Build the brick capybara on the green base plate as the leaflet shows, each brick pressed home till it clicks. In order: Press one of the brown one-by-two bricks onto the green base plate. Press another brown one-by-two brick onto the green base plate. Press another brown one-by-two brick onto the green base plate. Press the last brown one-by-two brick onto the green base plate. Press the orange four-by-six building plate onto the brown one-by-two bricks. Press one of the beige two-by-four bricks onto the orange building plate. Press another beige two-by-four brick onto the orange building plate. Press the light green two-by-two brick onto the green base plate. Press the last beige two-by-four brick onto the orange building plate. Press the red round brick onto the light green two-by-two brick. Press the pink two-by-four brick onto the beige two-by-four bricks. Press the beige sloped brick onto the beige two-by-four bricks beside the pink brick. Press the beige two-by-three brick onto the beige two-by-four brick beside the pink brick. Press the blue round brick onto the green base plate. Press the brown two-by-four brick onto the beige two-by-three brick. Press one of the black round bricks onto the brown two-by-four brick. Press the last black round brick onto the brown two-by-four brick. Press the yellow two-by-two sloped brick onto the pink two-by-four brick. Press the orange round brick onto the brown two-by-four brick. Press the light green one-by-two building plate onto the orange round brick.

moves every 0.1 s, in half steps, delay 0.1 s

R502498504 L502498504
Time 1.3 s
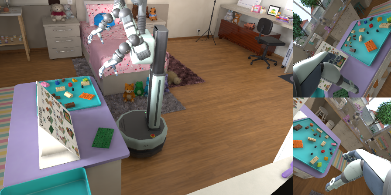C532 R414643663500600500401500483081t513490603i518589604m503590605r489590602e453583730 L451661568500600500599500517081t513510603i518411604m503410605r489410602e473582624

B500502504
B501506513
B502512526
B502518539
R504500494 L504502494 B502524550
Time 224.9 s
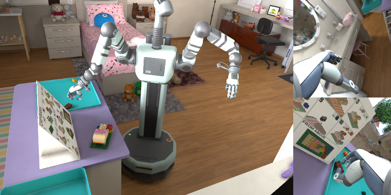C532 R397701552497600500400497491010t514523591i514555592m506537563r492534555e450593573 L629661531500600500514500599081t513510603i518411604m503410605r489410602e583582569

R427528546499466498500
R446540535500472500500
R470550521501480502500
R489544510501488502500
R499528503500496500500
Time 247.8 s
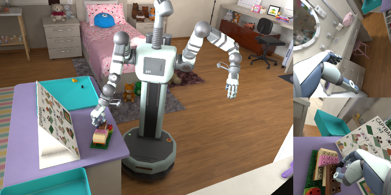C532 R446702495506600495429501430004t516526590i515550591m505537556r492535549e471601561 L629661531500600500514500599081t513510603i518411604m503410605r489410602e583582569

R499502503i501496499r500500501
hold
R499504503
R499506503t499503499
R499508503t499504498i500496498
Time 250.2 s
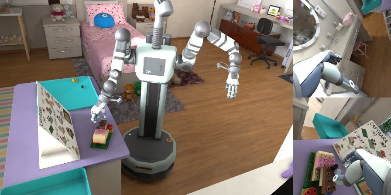C532 R446697495505600493429499430013t514521591i514557592m505536561r492534554e472598564 L629661531500600500514500599081t513510603i518411604m503410605r489410602e583582569

hold
R499500503501500502500t500502500i500498500
R504498500507500506500t501505500i501495500
R510496498511500510500
R506496499509500509500i501495500
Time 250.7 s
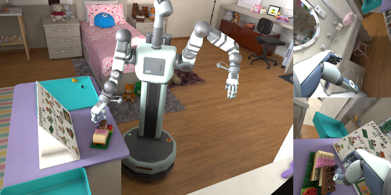C532 R446696495502600497429499430008t514524591i515554592m505536562r492534555e474598563 L629661531500600500514500599081t513510603i518411604m503410605r489410602e583582569

R501498502504500503500t500502500i500495500
Ri500495500
Rt500502500i501495500
Rt500502500i501495500
Rt500504500i501495500
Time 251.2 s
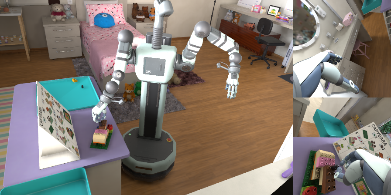C532 R447696495500600500429500430001t515528591i516547592m505536562r492534555e476599563 L629661531500600500514500599081t513510603i518411604m503410605r489410602e583582569

Rt500504500
Rt500504500
R498502501t500504500
R498508501t500505500
R499512503t500501499i500499499
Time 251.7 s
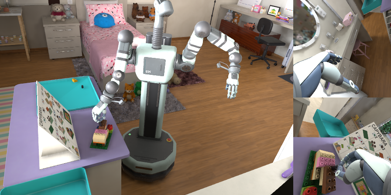C532 R447697495500600500429500430000t515533591i516543592m505536562r492534555e476599563 L629661531500600500514500599081t513510603i518411604m503410605r489410602e583582569

R499512503t500502498i500496498m500500499r500500499
R499510503m500500498r500500498
R499508503m500500497r500500497
R497510504t501505498i501496498
R497512504t501507497i501494497m500500497r500500498
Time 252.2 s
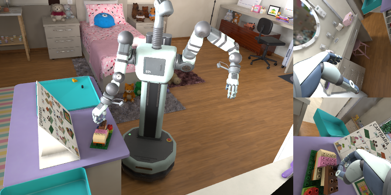C532 R447699495499600499429499430000t514533590i516542591m505536560r492534553e476601561 L629661531500600500514500599081t513510603i518411604m503410605r489410602e583582569

Rr500500498
R500512504m500500497r500500498
Rr500500498
R499512503m500500497r500500498
R499510503r500500498
R500506504r500501498
R500500504m500501499
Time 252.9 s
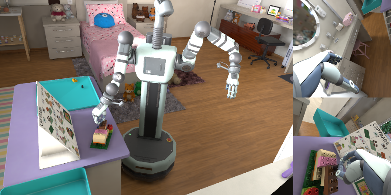C532 R447699495499600499429499430000t515534590i518541590m505536555r492534549e476601561 L629661531500600500514500599081t513510603i518411604m503410605r489410602e583582569

R499496503m500501499
R499488503m500501499r500501499
R500478504
R500478504r500501499
hold
